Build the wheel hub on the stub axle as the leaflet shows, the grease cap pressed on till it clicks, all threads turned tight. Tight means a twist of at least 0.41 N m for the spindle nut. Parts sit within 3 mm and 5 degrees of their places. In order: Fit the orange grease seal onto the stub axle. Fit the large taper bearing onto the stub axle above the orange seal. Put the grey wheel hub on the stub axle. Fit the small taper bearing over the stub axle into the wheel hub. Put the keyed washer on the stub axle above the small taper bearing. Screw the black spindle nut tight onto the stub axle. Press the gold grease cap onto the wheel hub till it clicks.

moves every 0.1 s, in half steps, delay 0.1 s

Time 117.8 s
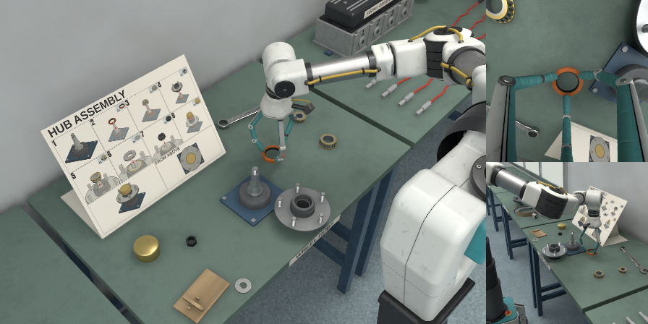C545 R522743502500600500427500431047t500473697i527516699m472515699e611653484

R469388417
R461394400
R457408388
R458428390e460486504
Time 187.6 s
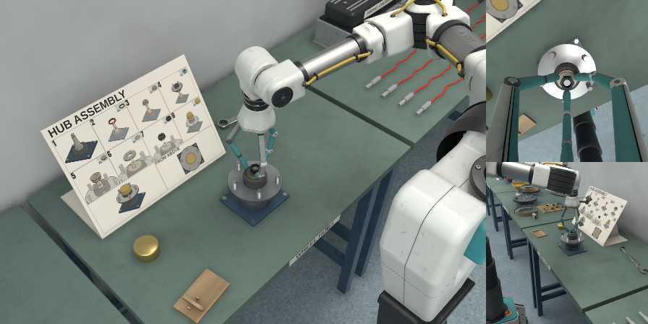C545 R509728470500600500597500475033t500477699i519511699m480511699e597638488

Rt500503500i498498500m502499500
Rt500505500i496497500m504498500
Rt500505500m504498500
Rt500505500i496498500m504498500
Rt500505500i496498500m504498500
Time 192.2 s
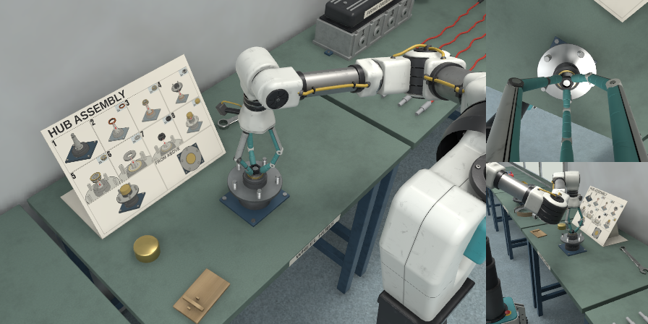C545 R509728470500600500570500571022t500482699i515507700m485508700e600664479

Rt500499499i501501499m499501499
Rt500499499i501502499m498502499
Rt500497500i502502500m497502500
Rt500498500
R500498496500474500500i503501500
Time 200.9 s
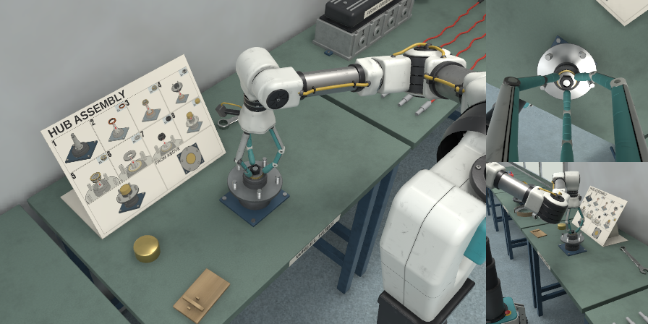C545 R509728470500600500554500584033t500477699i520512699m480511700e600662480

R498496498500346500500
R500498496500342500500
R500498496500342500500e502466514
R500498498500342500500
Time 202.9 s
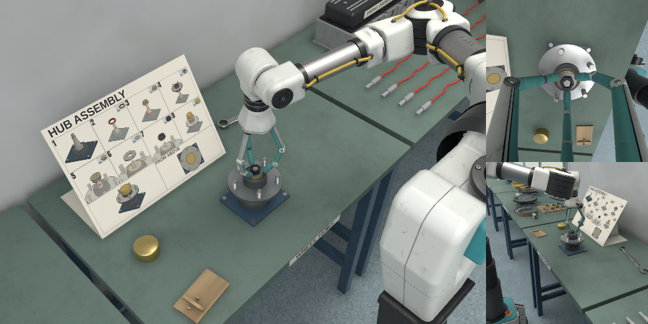C545 R509728470500600500558501419033t500477699i520512699m480511700e598640487

R500498496500366500500
R500496496500412500500
hold
hold
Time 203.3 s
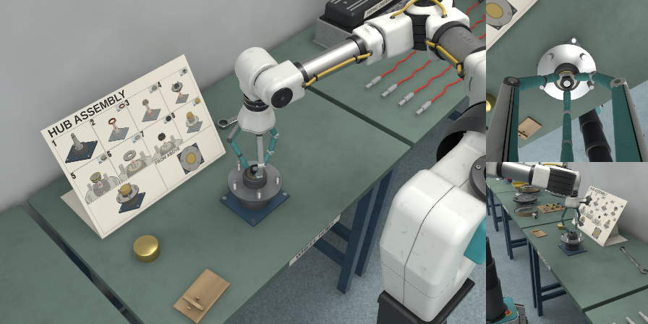C545 R509728470500600500596500474033t500477699i520512699m480511700e597638488

hold
R500498498
Rt500502500i498499500m503498500
Rt500505500i496497500m505497500
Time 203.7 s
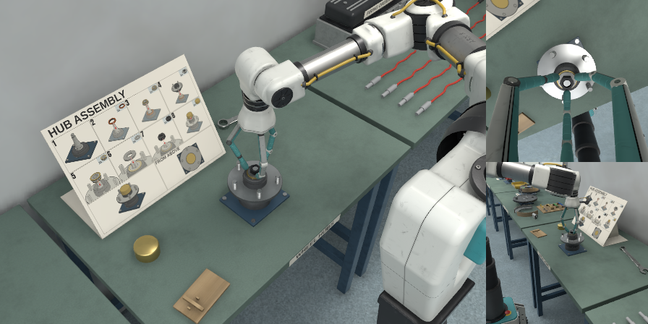C545 R509728470500600500597500477032t500477699i519511699m481511700e597638488

hold
Rt500504500i496497500m505497500
Rt500504500i496498500m501499500
Rt500505500i496498500
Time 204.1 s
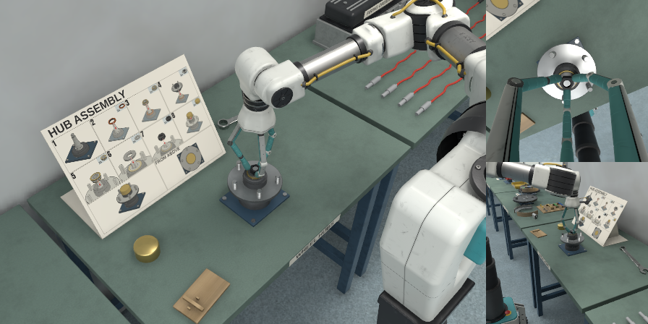C545 R509728470500600500597500477021t500484700i514508700m484509700e597638488

Rt500504499i493497498m508495497
Rt500513495i482490492m521488491
R502498496502508500500t500519493i476486489m527484488e504494502
R500498496502544500500t500518493m526485489e502500500
R500498496500586500500
R500498498500620500500
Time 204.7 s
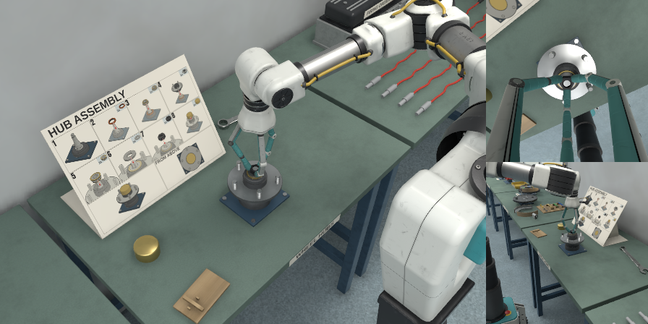C545 R509729470500600500594500466018t500485699i514507699m487508699e597638487

R500498498500636500500i476488489m524485489
R500496498500642500500e508518497
R500496498500644500500
R500496498500644500500
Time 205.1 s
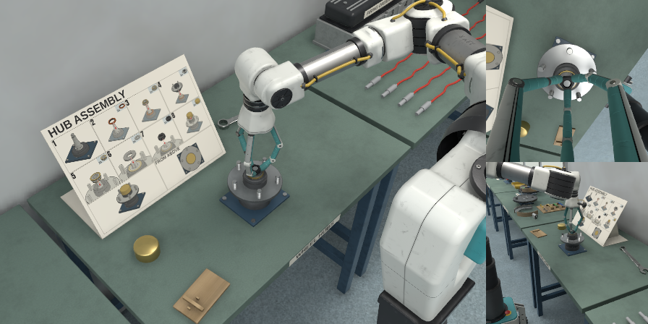C545 R509729470500600500547500412018t500485699i514507699m487509699e598642487

R500496498500644500500
R500496496500644500500e508516497
R500496498502644500500i475488489m523484489
R500496496502644500500
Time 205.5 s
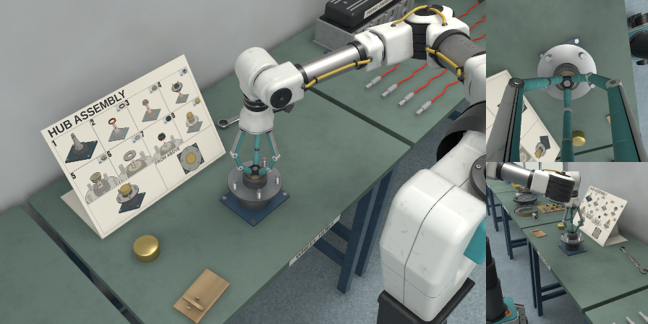C545 R509729470500600500470500404018t500485699i514507699m487509699e598645486

R500496498502644500500
R500496498500636500500
R500496498500624500500
R500496498500606500500e508512497
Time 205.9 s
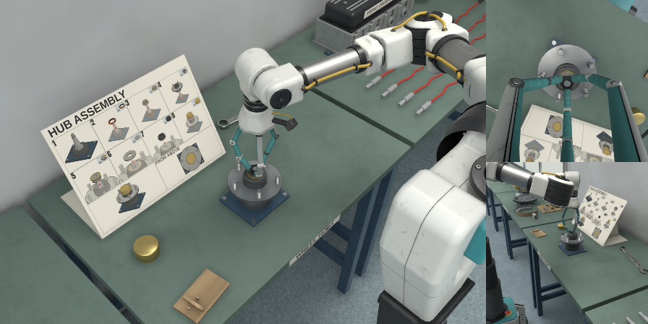C545 R509729470500600500412500452018t500485699i514507699m487509699e599649485

R500496498500588500500
R500496498500570500500
R500496498500558500500
R500496498502550500500t500518493i472488488m524482488
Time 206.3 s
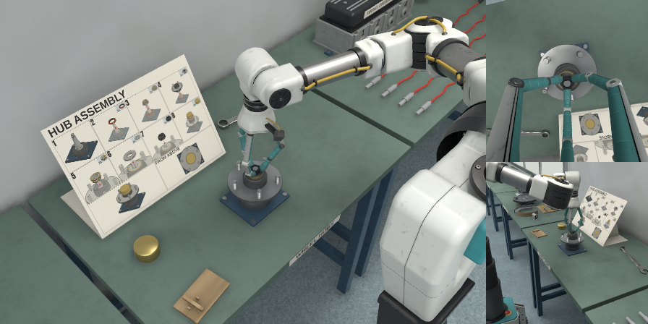C545 R509729470500600500400500499018t500485699i514507699m487509699e599650485

R500496498502544500500t500517494i474489489m522483490
R500496498500542500500t500519493i472489488m524482489
R500496498500540500500t500521492i469487486m527480487
R500496498500538500500t500524490i465485483m530478484
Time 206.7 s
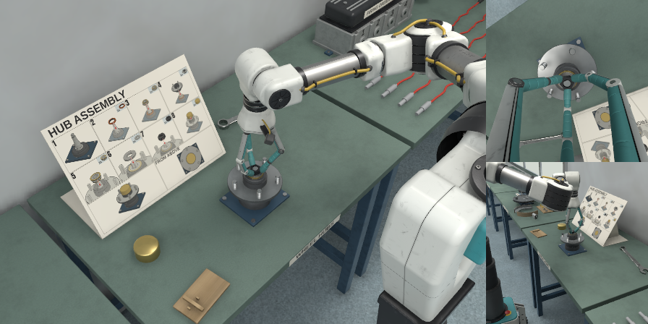C545 R509729470500600500404500526018t500485699i514507699m488509699e599652484

R500496498500538500500t500525489i464485482m531477483
R500496498500538500500t500525490
R500496498500538500500i463486482
R500496498502538500500
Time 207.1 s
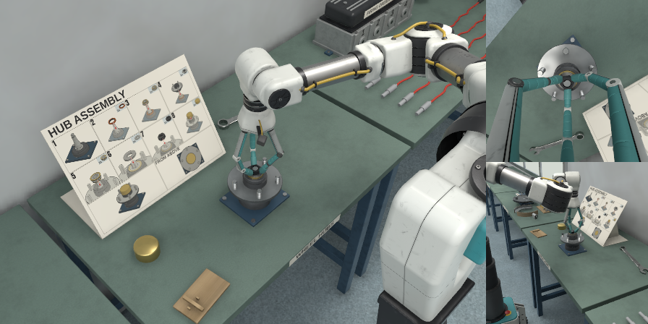C545 R509729470500600500410500543018t500485698i514506699m488509699e599653484

R500496498502538500500
R500496498500536500500i463487483m529476484
R500496498500536500500e504500500
R500496498500534500500
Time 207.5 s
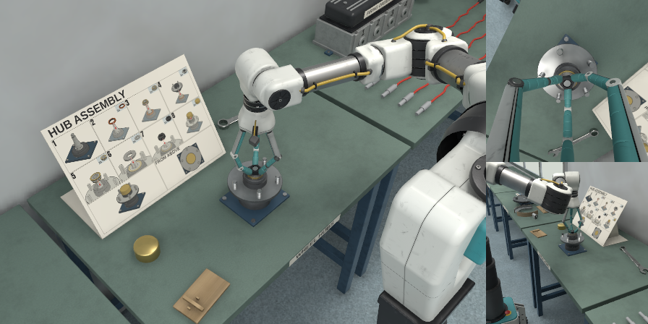C545 R509729470500600500420500561018t500485698i514506699m488509699e599654483

R500496498500534500500
R500496498500534500500i462488482m528474483
R500496498500534500500
R500496496500532500500i461490482m527473484
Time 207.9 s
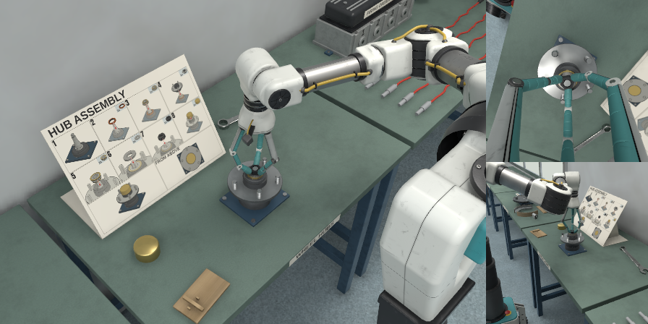C545 R509729470500600500433500574018t500485698i515505699m489509699e600655483

R500496496500530500500
R500496496500528500500
R498496498500526500500
R498496498502520500500t501525490i460491482m526471484
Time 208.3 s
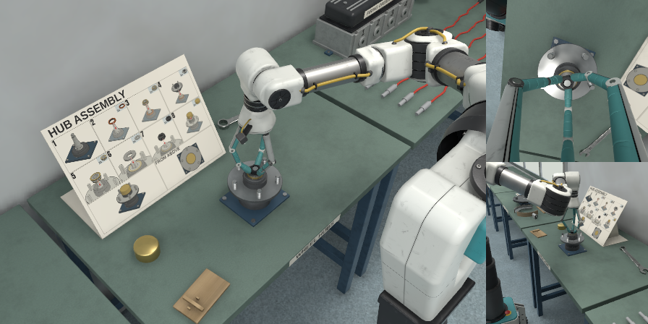C545 R509729470500600500445500584018t500485698i515505699m489510699e600656483

hold
Rt501525490i459492482m525471484
hold
hold
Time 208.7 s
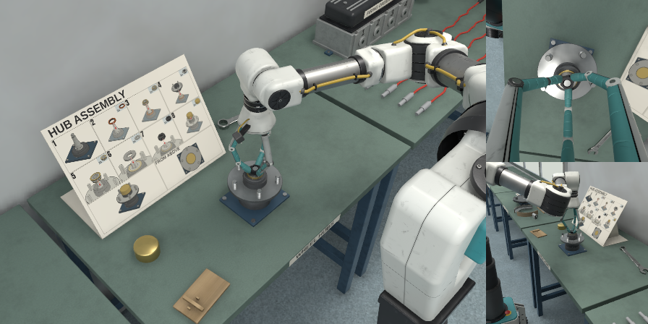C545 R509729470500600500451500587018t500484698i515505699m489509699e599656483

R500496498500520500500i459493482m525469484
R500496498500540500500
R500496498500556500500t501525490i458494481
R500496498500560500500e504504500
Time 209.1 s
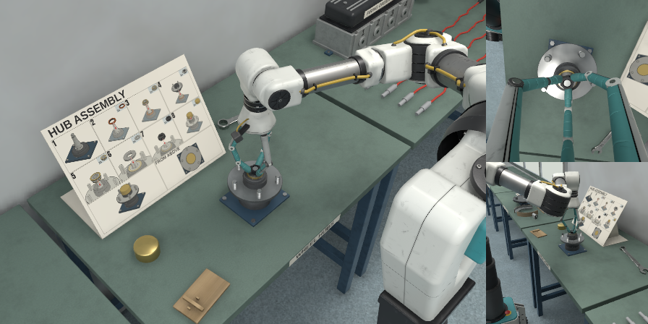C545 R509729470500600500461500592018t500484698i515505699m489510699e600657482

R498496498500546500500t501525490i457495481m524467483
hold
Rt501525490i456497481m522465483
hold
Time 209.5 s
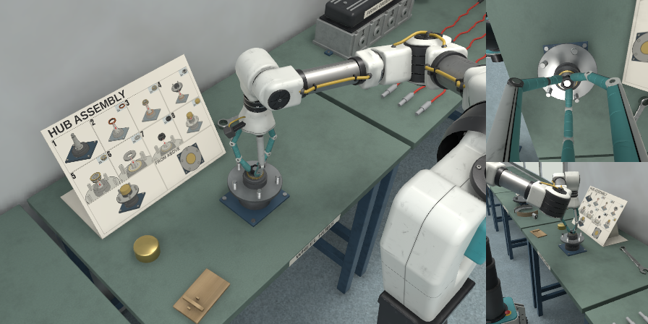C545 R509729470500600500482500598018t500484698i515504699m489511699e599657482

Rt501525490i456498481m522464483
hold
Rt501517494i471494489m518478490
R500492498t500504499i493500498m504494498
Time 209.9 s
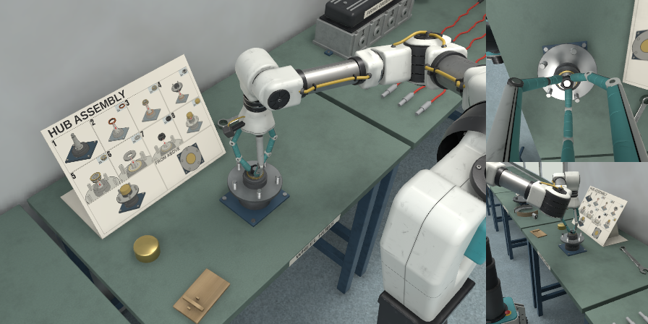C545 R509729470500600500483500599018t500484698i515505699m489510699e599657482

R500490498t500499500i501500500m500501500
R498484496t500499500i501501500m499501500
R493478493t500499500i501502500m498501500
R480466484500502500500t500499500i501502500m498501500
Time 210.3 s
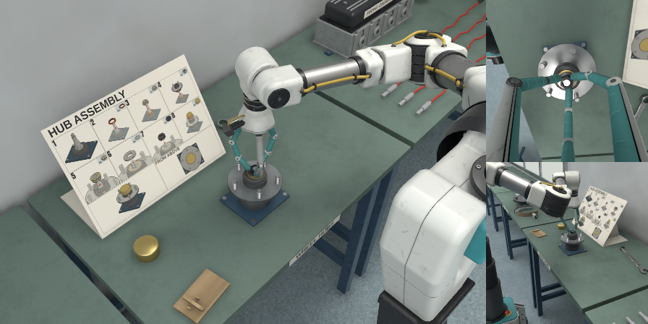C545 R509727470500600500484500599023t500481699i517505699m487512700e599657482

R460458470t500494500i506505500m492503500
R434456453t500487500i510508500m487504500
R408462436t500483501i513510500m484506500
R387476420t500482501i514511500m484507500
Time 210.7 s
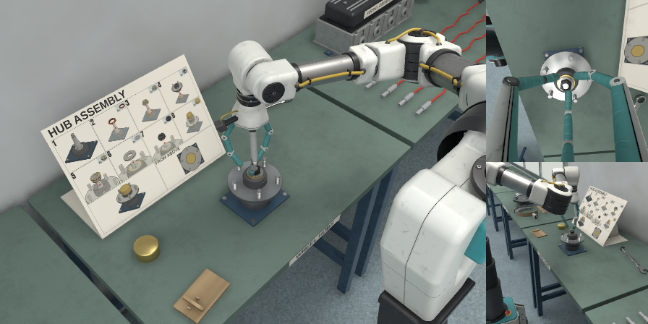C545 R502721466500600500484500599044t500471699i525512699m477515700e589656481

R372488412t500486500i512509500m487506500
R365502406t500493500i508505500m492504500e361504447
R365514404e364504437
R365524406e369504428
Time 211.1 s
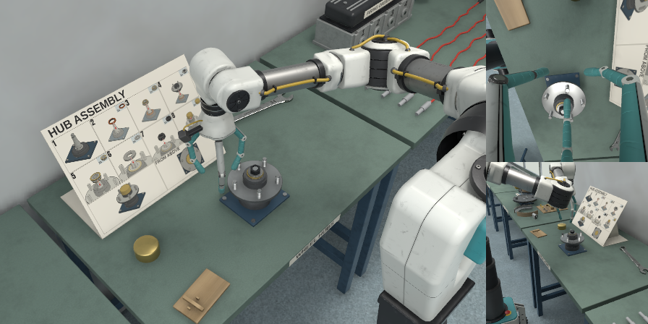C545 R482720452501600500484500599077t500454699i539522699m462523700e567657473

R367532408e374506417
R371542410e381508409
R378550415e391508403
R395558425e407510406
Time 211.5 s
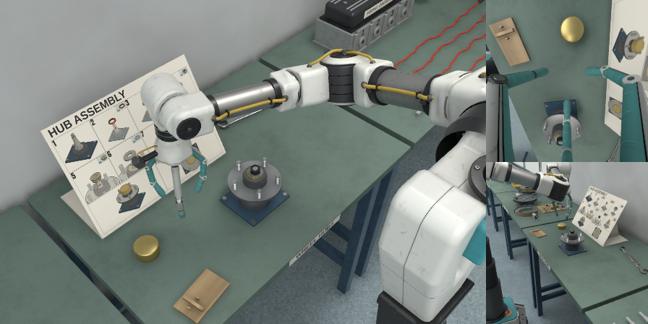C545 R460726438501600500485500599078t500454700i539522699m461523700e546658459

R413560439e424510414
R437560455
R456554469
R478544480
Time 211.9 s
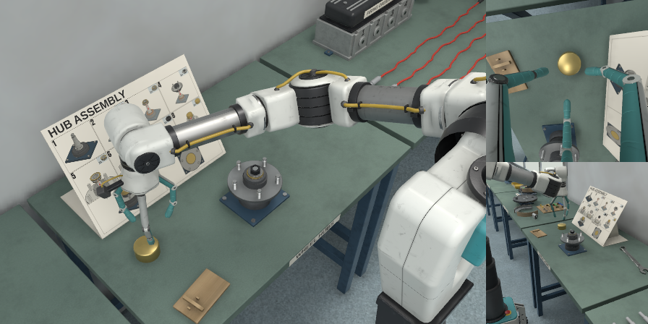C545 R446737428501600500485500599078t500454700i539522699m461523700e536659446

R489530489
hold
hold
hold
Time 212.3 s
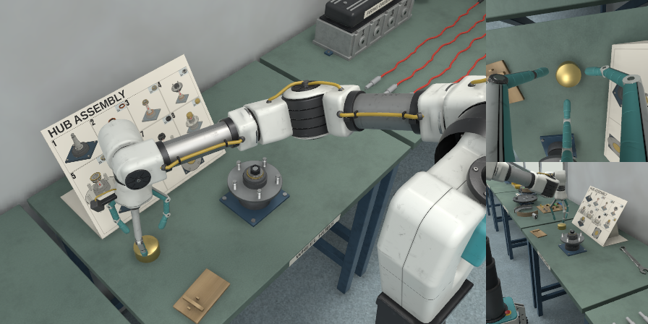C545 R444741427500600500485500599078t500454700i539522699m461523700e535661444

hold
R502514498
R502528498
R502548498
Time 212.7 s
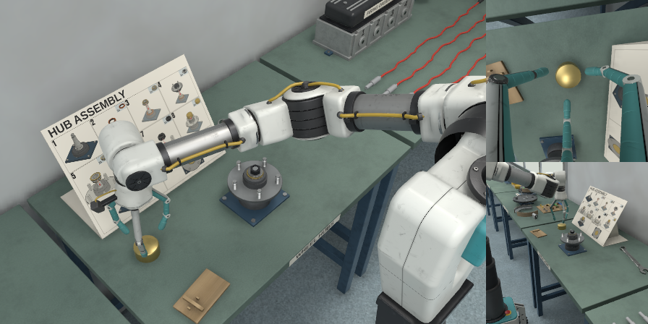C545 R444743427500600500485500599078t500454700i539522699m461523700e535662443

R500556498
R500552498
R500538498
R500520498
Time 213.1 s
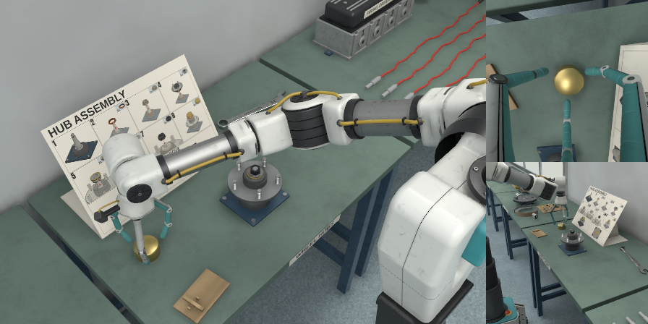C545 R444751427500600500485500599078t500454700i539522699m461523700e535665440

hold
hold
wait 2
Rt500505500i496498500m504497500
hold
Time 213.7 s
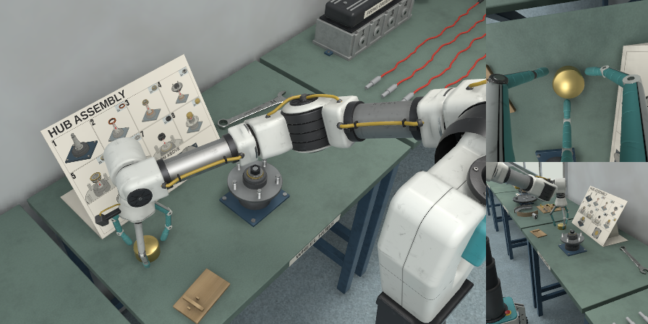C545 R444752427500600500484500599077t500455700i539522699m461523700e535665440

Rt500505500i496498500m504497500
Rt500505500i496498500m505498500
Rt500505500i496498500m505498500
Rt500505500i496498500m505497500
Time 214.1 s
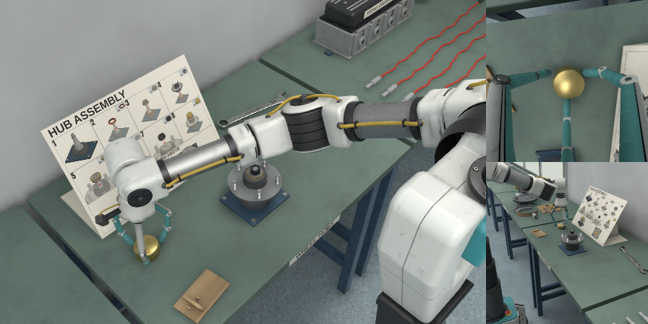C545 R444752427500600500484500599064t500462700i534519699m467519700e535665440

Rt500505500i496498500m500499500
Rt500505500i500501500
Rt500501500i499500500m502499500
Rt500517495i478487494m524487493
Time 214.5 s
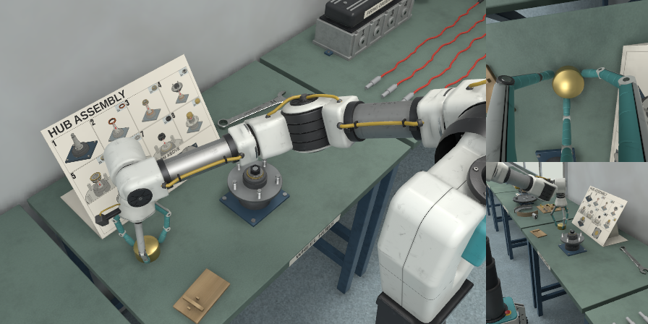C545 R444752427500600500484500599060t500467700i533520700m467518700e535665440

Rt500533489i457474484m545475483
Rt500545482i444467472m557468471
R502494498t500542483i443467472
R504486500t500541484m556467472
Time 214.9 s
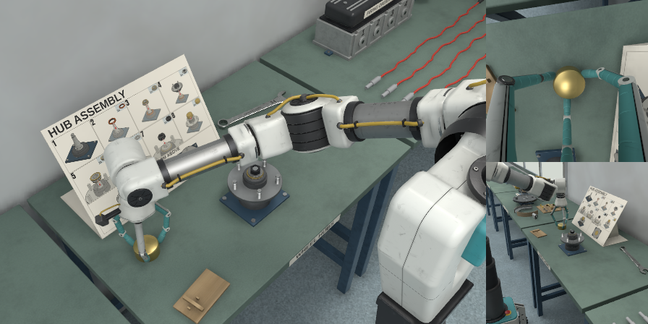C545 R444752427500600500485500599054t500471698i532518699m470518699e535665440

R513474507t500540485
R528458515m556466471e523486544
R547444529
R569432543
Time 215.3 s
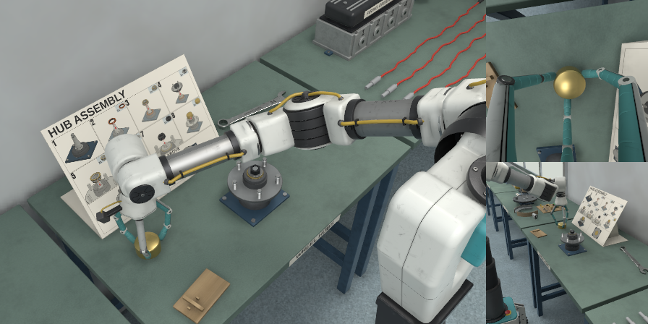C545 R447748429500600500485500599054t500471698i531519699m470518699e538664446

R589426557
R606424565i443468471
R615424572e606482599
R621428575e611476594
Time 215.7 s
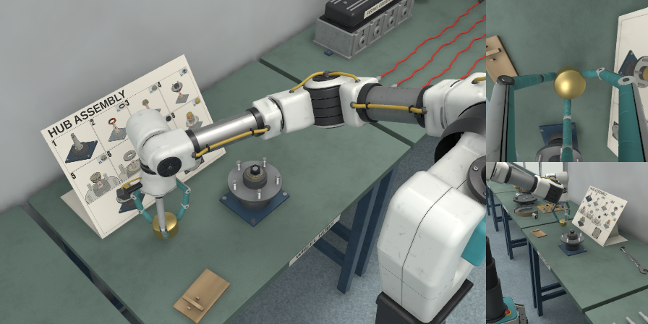C545 R463736439499600500484500599054t500472697i531519699m470518699e553663461

R623430577i443467472m557468472e614472588
R625434577e617472578
R625440577e620472569
R625444577
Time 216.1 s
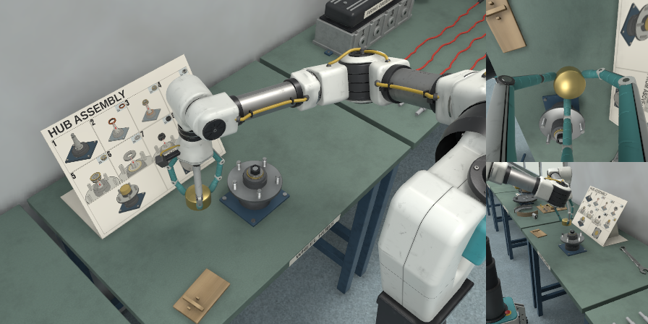C545 R480726451499600500485500599054t500472697i531519699m470519699e572658475

R621454573
R610462568
R597476560
R580488548t500539486i443468472m558468471
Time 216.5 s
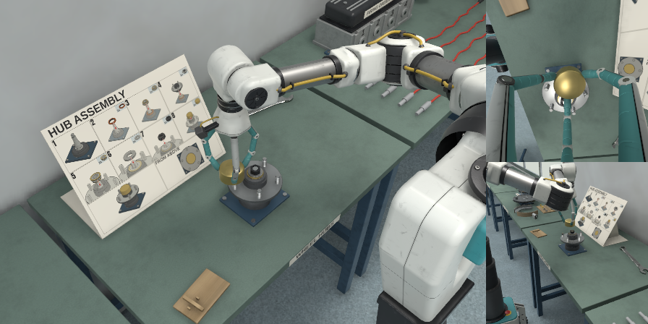C545 R501719464499600500485500599054t500472697i531519699m470519699e591655482

R558500534
R536508520
R517510510
hold
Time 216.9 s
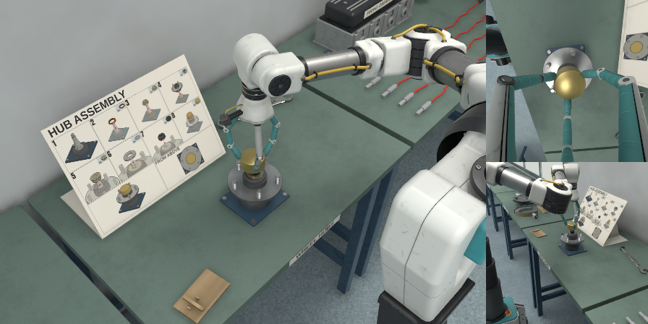C545 R509720469500600500484500599054t500472698i531519699m470519699e599654483

R502502500i442469472m557468471
hold
hold
R501504494
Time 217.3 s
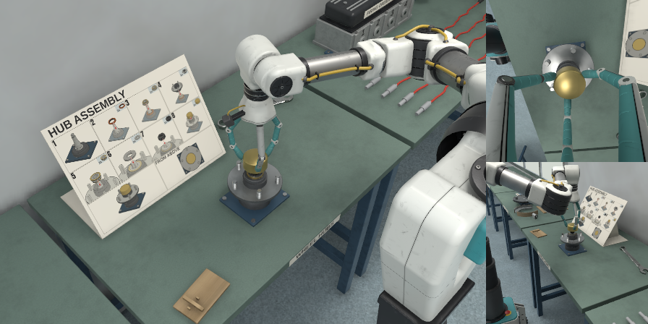C545 R509721469500600500484500599054t500472698i531520699m470519699e599655483

R501510494
R499518494
R500524496
R500526496t500538487i442469472m557469472
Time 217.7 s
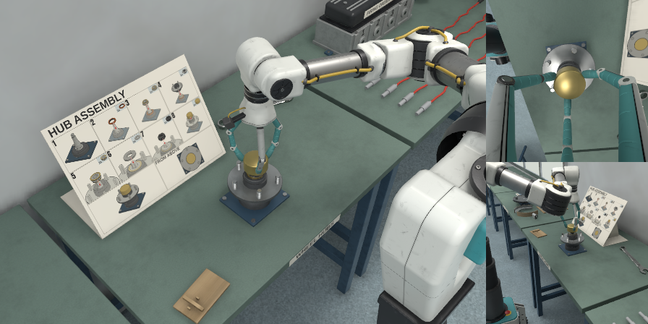C545 R509723469500600500485500599054t500472698i531520699m470519699e599656483

R500526496e506506497
R500524496
R500522496
R500520498
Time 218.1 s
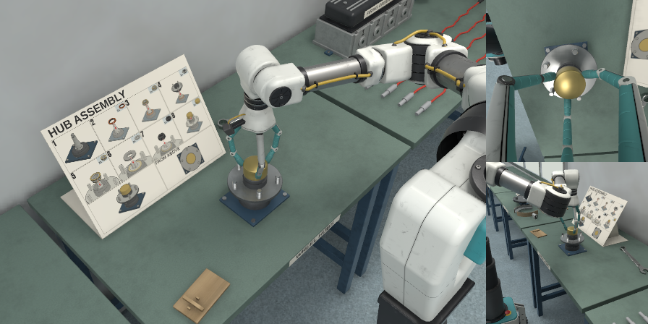C545 R509727469500600500484500599054t500472698i531520699m470519699e600657482

R500518498i442470472m558469471
R502518498
R502518498i442470471m558470472
R502524498
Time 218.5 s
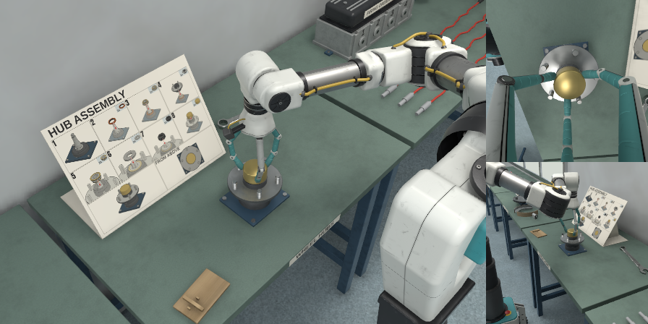C545 R509730469500600500485500599054t500472698i531520699m470519699e600658482

R500530498
Rt500541484i446467474m555467473
R502528498
hold
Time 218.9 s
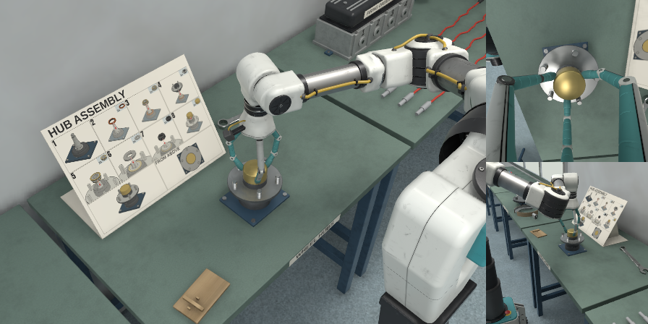C545 R509730469499600501484499599054t500471697i530519698m469518699e599659482

R502526498
R502518498
R502508498
R502498498
R502492498
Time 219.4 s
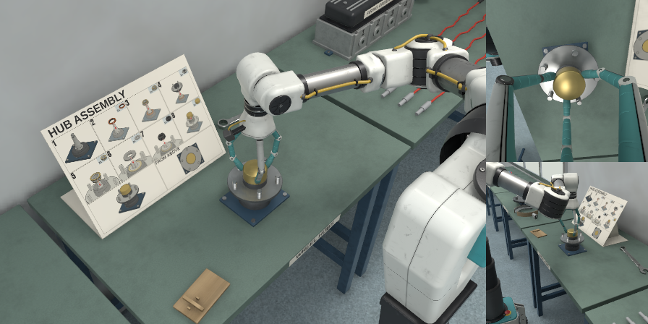C545 R509730469499600501484499599054t500471697i531519698m469517699e600658482

R502490496
hold
hold
hold
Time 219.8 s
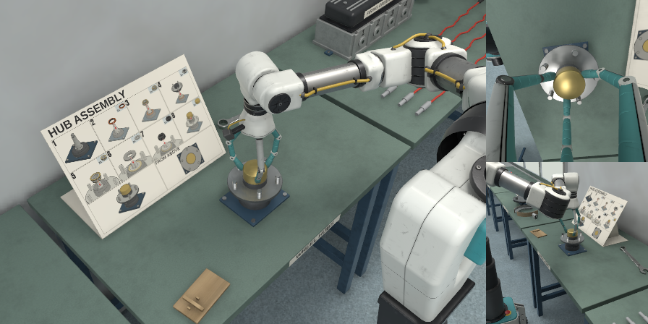C545 R509730469500600500484500599054t500471697i531519698m469517699e600658482

Rt500522494i470482491m530483491
Rt500499500i500500501m500500501
Ri501500500m499500500
Rt500499500i501500500m499500500
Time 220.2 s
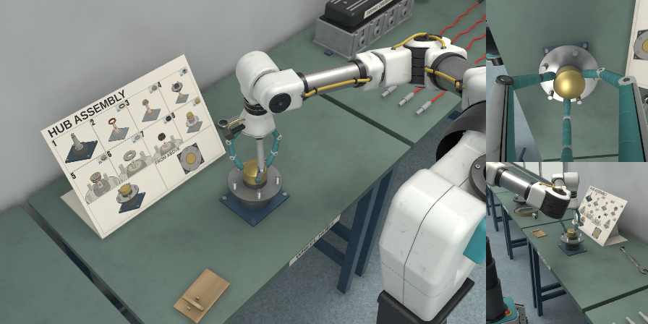C545 R509730469500600500484500599059t500469698i533520700m467519700e600658482

Rt500499500i500500499m499500499
Rt500498500i501501500m499501500
Rt500489501i506503500m494504500
Rt500489501i507503500
Rt500492501i504502500m497502500
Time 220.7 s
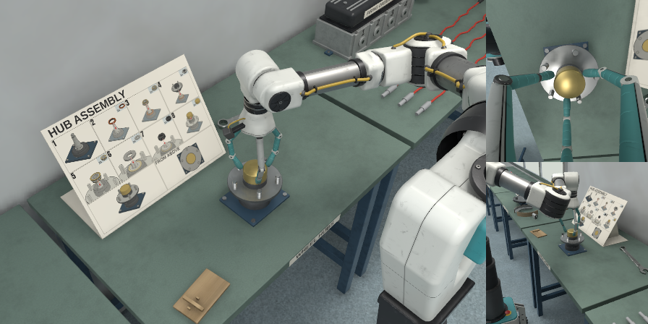C545 R509729469500600500485500599070t500461698i537522699m463521700e600658482

Rt500497501i500499500
R500494498
R500488498i499499500
R500474498
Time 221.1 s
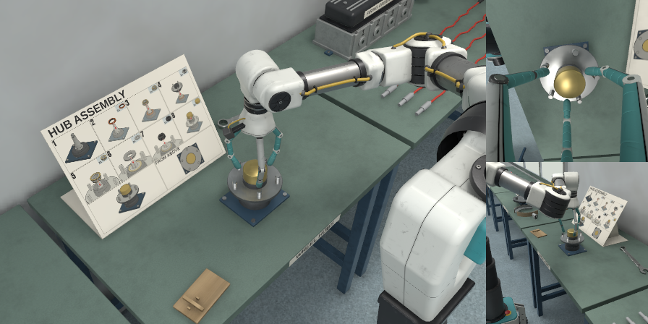C545 R509729469500600500484500599076t500456699i539522699m462522700e600658482

R502456498
R500434496
R502414496e500462514
R500400496e496452517
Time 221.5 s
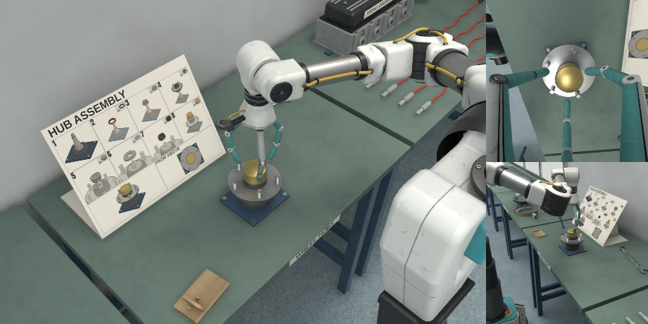C545 R509718469500600500485500599076t500456700i539522699m462522700e599655483

R500396498
R500404496
R500418496
R500438496
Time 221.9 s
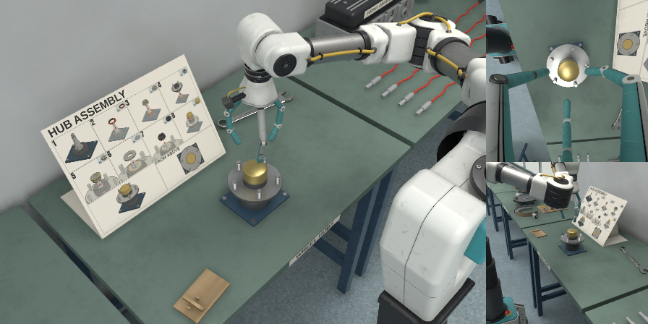C545 R509705469500600500485500599076t500456700i539522699m462522700e598647485

R500456496e499470508
R500472496e503474508
hold
hold
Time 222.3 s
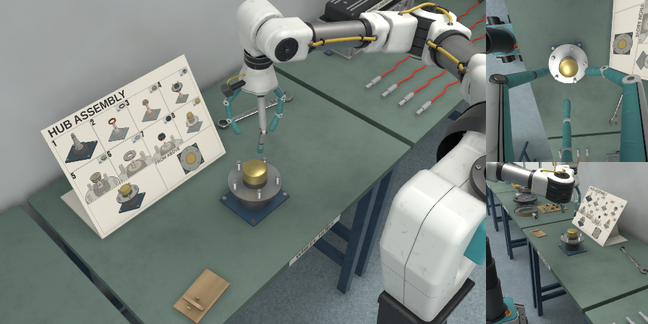C545 R509700469500600500484500599076t500456700i539522699m462522700e597643487

hold
hold
hold
hold
